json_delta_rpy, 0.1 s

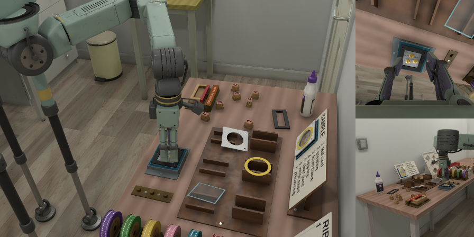R 620 -29 749, -4 -6 -100, 26 -96 5, 57. Base. Camera 906 -689 1391, -29 74 -61, 95 31 -7

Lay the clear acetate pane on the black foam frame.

{"arm": {"position": {"x": 8.1, "y": -5.4, "z": 1.1}, "rotation": {"roll": -0.7, "pitch": 0.5, "yaw": 3.6}, "grip": 0.67}}
